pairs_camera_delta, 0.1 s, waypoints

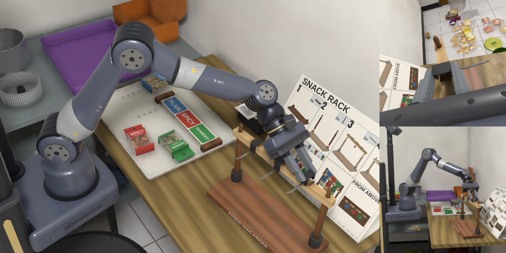R 289 117 1194, 50 86 -5, -77 42 -47, 30. Base. Camera 1121, 0 -75 -67

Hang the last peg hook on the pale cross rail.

position x=+1 y=+1 z=+2 grip=-4
